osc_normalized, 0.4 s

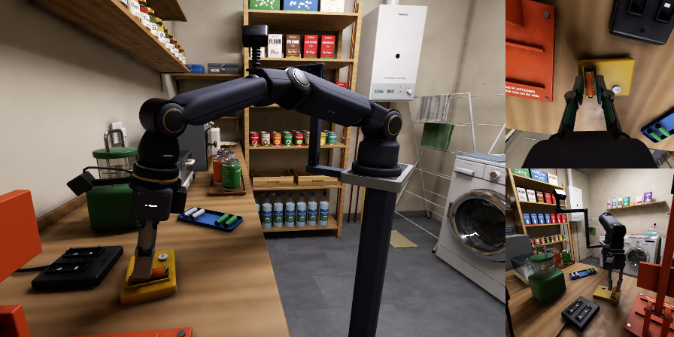R 728 -184 56, 18 -11 -98, -52 -85 0, 20. Camera 867 158 288, -74 -62 -24, -64 77 0

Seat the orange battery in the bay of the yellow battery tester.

[0.014, -0.011, 0.027, 0.000, 0.000, 0.000, 1.00]
